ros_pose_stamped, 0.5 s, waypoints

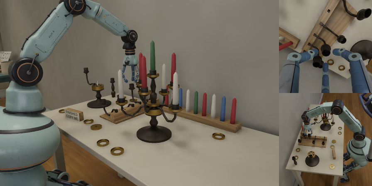R 490 -192 911, 0 -2 -100, 17 99 -2, 45, tips 0 -31 146, 27 16 147, -27 15 146. Base. Camera -556 -895 1172, 82 51 -26, 52 -85 -3
pose: {position: {x: 0.4899, y: -0.1919, z: 0.9110}, orientation: {x: -0.084, y: -0.996, z: 0.008, w: 0.001}}
gripper: {position: 0.0454}
thumb: {thumb_x: 0.0000, thumb_y: -0.0305, thumb_z: 0.1462}
index: {index_x: 0.0265, index_y: 0.0156, index_z: 0.1466}
middle: {middle_x: -0.0266, middle_y: 0.0155, middle_z: 0.1463}
base: {forward: 0.0000, left: 0.0000, turn_left: 0.000}

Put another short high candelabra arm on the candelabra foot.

pose: {position: {x: 0.4893, y: -0.1897, z: 0.8771}, orientation: {x: -0.088, y: -0.996, z: 0.034, w: 0.007}}
thumb: {thumb_x: 0.0000, thumb_y: -0.0306, thumb_z: 0.1462}
index: {index_x: 0.0266, index_y: 0.0157, index_z: 0.1466}
middle: {middle_x: -0.0264, middle_y: 0.0150, middle_z: 0.1463}
base: {forward: -0.0002, left: -0.0001, turn_left: 0.000}
